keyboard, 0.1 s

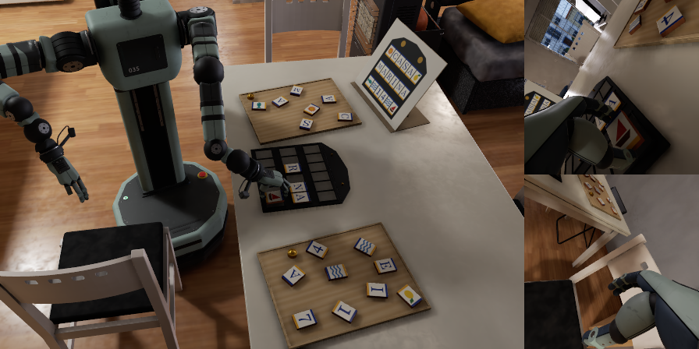R -537 1039 912, 0 100 0, 68 0 -73, 66, tips 13 0 105, 20 79 105, 5 79 105, -8 34 56. L 41 1129 973, 6 99 10, -99 7 -15, 51, tips 13 -8 105, 20 -72 106, 5 -72 105, -8 -36 46. Base. Camera 1170, 0 73 69, 100 0 0

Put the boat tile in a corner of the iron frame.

L> x15
